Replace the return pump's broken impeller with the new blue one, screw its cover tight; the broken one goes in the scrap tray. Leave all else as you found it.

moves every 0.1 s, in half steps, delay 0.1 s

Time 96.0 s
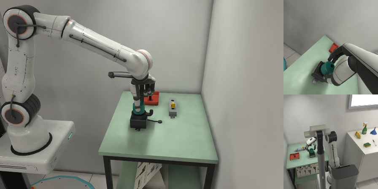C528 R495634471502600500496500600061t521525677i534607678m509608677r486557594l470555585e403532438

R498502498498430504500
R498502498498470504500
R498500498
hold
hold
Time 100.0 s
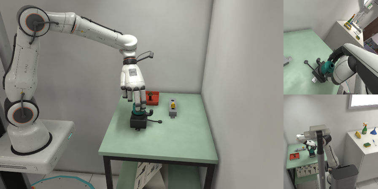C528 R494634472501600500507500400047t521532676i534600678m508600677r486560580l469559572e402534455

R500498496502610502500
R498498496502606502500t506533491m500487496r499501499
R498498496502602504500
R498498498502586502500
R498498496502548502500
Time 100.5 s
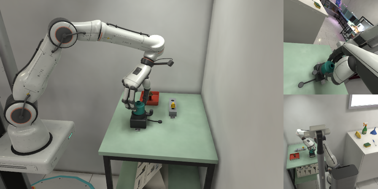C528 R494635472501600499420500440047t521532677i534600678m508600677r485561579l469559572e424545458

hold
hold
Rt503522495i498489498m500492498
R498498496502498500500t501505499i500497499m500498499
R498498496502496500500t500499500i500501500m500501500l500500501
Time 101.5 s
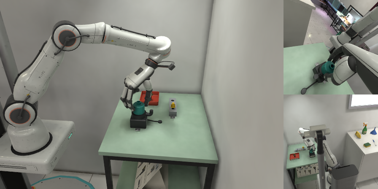C528 R495635471500600500415500447056t521528677i534605678m508605677r485561580l469559573e425546457

R496498500500416500500t500497500m501502501r500498505l501497507
R498498498500398500500r500497509l501499504
R498496498500392498500t500501500r500498507l501500503
R498496500500392498500r500501505l501500502
R496496500498390498500r500500503l500500502
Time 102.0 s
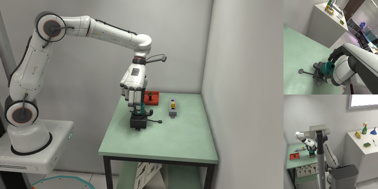C528 R495635471499600501481501402061t521525677i534607678m509607678r486558590l469556579e412538458

R496498500498392498500r500500503l500500502
R496498500500394498500l501500502
R496496500502396498500r500499502l501500502
R496496498502400496500l501500502
R496496498502402496500l500500502
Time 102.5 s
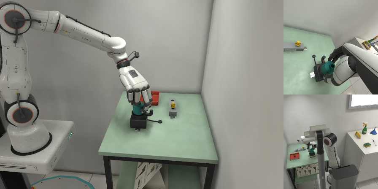C528 R495635472498600499573501431060t521525677i534607678m509607678r486557594l470556583e387529445

R496496498502414496500
R498496498502430498500
R498498498502444498500
R500498496502452498500
R500496496502460498500
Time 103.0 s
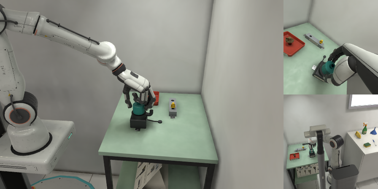C528 R494635472499600499600501495060t521525677i534607678m509607678r486557594l469556584e373527437

R500496496502464498500
R500498496502466498500
R500498496502468500500
R500498498502468500500
R500500498502466500500
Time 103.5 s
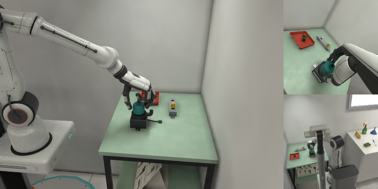C528 R494635471500600499596500528060t521525677i534607678m509607678r486557594l469556584e371527437

R500500498502464500500
R500498498502464500500
R500496498500460500500
R500498498500454502500
R500498500502446502500
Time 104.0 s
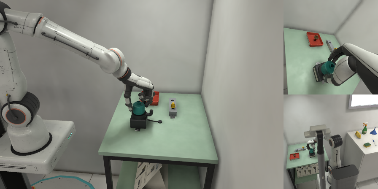C528 R494635471500600498579501561060t521525677i534607678m509607678r486557594l469556584e376527438

R500500500502442500500
R500500498502432500500
R500500498500422502500
R500500498500414504500
R498500498500406504500
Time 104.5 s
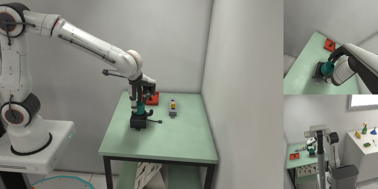C528 R494634472502600499518500598060t521525677i534607678m509607678r486557594l469556584e397530438

R500500498500402504500
R500500498498408504500
R500500498498428504500
R498500498498464504500
hold
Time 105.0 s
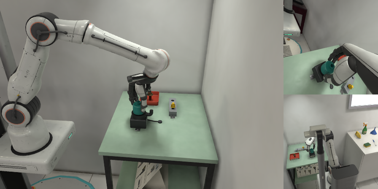C528 R495635472502600501451500587060t521525677i534607678m509607678r486557594l469556584e415537440

hold
hold
Rt500505500i500495500m500494500
R498498498500502500500t500511500i500489500m500489500
R498498498500504500500t500512500i500488500m500487500
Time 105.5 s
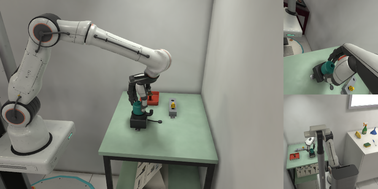C528 R495635471500600500450500587055t521528677i534604678m509603678r486557594l469556584e417538440

R498498498500504500500t500500499i500498500m500499499
R498498496500504500500t501512497i499497498m500495497r500500497l501500499
R498500496500508500500t502525494i498491497m499489495r500500496l501501496
R498498498500532500500t503533491i498485496m499484494r500500496
R498496498500560498500t503531492r500500496l501501496
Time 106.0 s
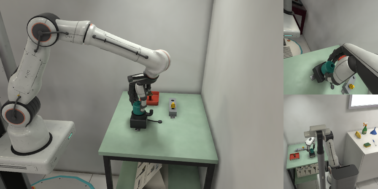C528 R494635471499600500462500592048t521532676i534601678m509601678r486557591l470557581e414537439

R498496498502582498500t503531492i498484497m500483495r500500496l501501497
R498496498502596498500r500501496l501501497
R498498498502596498500r500501496l500501497
R498498498500592496500
R498498498500582496500t504532492r500501496l500501497
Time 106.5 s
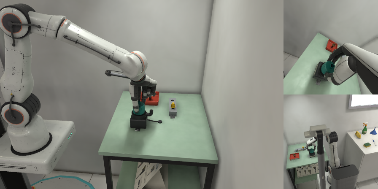C528 R494635471498600500536501593047t521532676i534600678m509601678r486558585l470558577e396530438

R498498498500568496500
R498498498500562498500r500501497l500501497
R498498500500554498500r500501497
R498498500498548498500
R498498498498542498500r499502499
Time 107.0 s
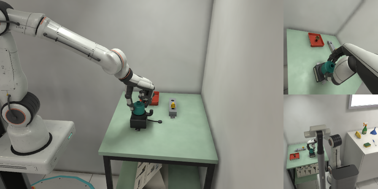C528 R494635471499600500583501556047t521532676i534600678m509601678r486559580l469560573e378527438

R498498498500536498500
R498498500500534498500
R500498500498532500500
R500498500500532500500
R498498500500534500500
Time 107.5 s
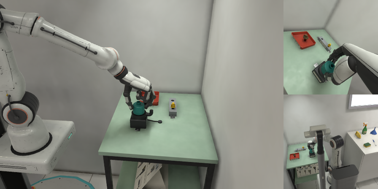C528 R494635471499600500597501525047t521532676i534600678m509601678r486560580l469560573e372527437

R498498500500534500500
R498500500500536500500
R498500500500540500500
R498500500498548502500
R498500500498554502500
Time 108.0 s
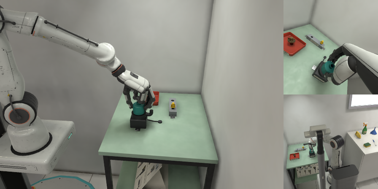C528 R494635471500600501600500490047t521532676i534600678m509601678r486560580l469560573e371527436

R500500498500568500500
R500500498500584500500
R500500498498594502500
R500500500498600504500
R500500498500604504500
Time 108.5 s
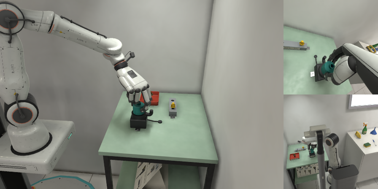C528 R494635472501600500567500426047t521532676i534600678m509600678r486560580l469560573e383528443

R500500498500606504500
R498500498500608504500
R498500498500610504500
R498500498500602504500
R498500498502582504500
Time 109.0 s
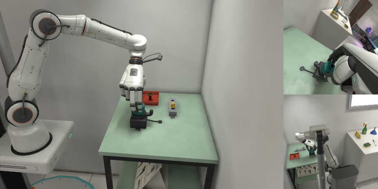C528 R494635472501600499473500404047t521531677i534599678m509600678r486560580l469560573e408536457

R498498498502568504500
R498498498502568502500
R496498500504566502500t507533491i498486496r500501499
R496498500504558502500
R496498500504544502500t511532491
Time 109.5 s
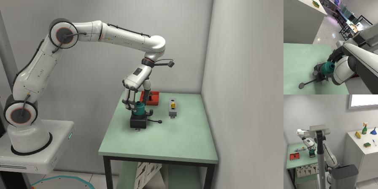C528 R495635471501600499421500439047t517532676i534598678m510601678r486561580l469560573e423545459

R496498500502534502500
R496498502502524502500t514532492m498482494
R496498502502516500500t517532492
hold
Rt520532492
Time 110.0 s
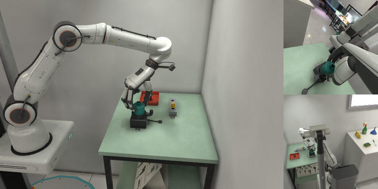C528 R495635471500600499410500457046t513532676i535597677m509601678r486561580l469560573e427547457

hold
Rt513520496i497492498m499489496
R496498502502504500500t502503500i499499500m500498500
Rt500499500i500501500m500501500
R496496502t500499500i500501500m500501500
Rt500498500i500501500m500502500
R496496500502502500500t500498500i500502500m500502500
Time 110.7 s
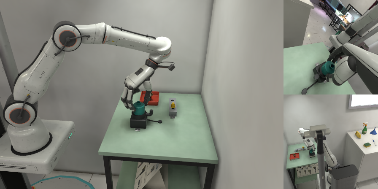C528 R495635472500600499409500458050t513530676i536600678m509603678r486561580l469560573e427547457

R496494498502498500500t503493500i499507500m500507500r500499502l501498503
R498488498502494500500t505489501i499514500m500511500r500499505l500498504
R498480498500490500500t506485500i498517500m500515499r500498505l501497508
R498470498500484500500t505484500i499517500m500516499r500498509l500499505
R496462498500478500500t503487500i499513500m500513500l500500504
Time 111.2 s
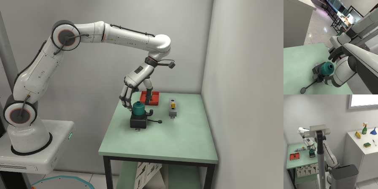C528 R494632472500600500412500452080t518516676i534617678m509617678r486559585l469557579e426546457

R492454497500472498500t502492500r500499507l501500502
R479450494499468492500r500500503l501500502
R459454487501472484500r500500502l501500502
R442458485504476478500r500500501l500500502
R436462483504478474500
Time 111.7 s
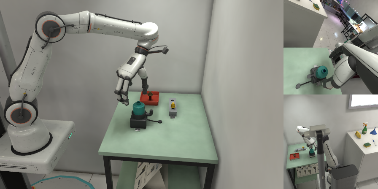C528 R487619470511599503429510430100t521506676i534627678m509627678r486557593l469557583e407535453

R437464485502480474500l500499501
R437464485500480476500l501499501
R442466483500480478500
R450472484498484480500
R461478489499488484500
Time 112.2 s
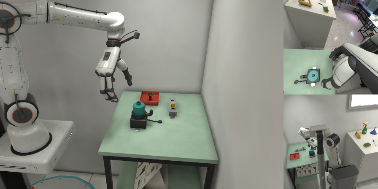C528 R474611467532594508447525419100t521506676i534627678m509627678r486557594l470556584e381528442

R475484492499492492500
R485490493500496496500
R494496497
hold
hold
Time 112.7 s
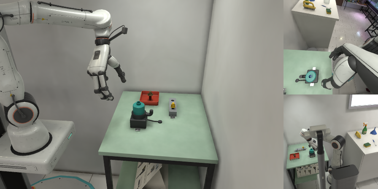C528 R470608466538592510453528416100t521506676i534627678m509627678r486557594l470556584e370527435

hold
hold
hold
R500498500
hold
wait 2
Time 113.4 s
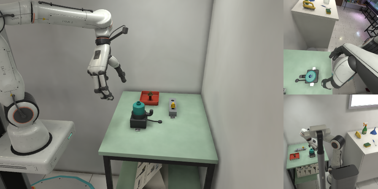C528 R470608466538592509453528416100t521506676i534627678m509627678r486557594l470556584e370527435

hold
hold
hold
hold
hold
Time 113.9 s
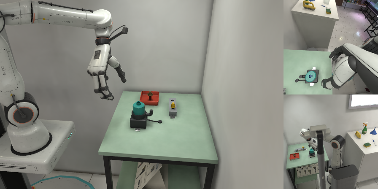C528 R470608466538592509453528416100t521506676i534627678m509627678r486557594l470556584e370527435

hold
hold
hold
hold
hold
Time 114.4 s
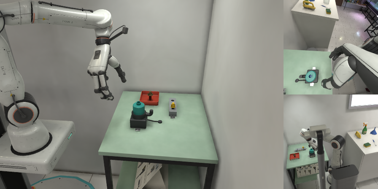C528 R470608466538592509453528416100t521506676i534627678m509627678r486557594l470556584e370527435

done
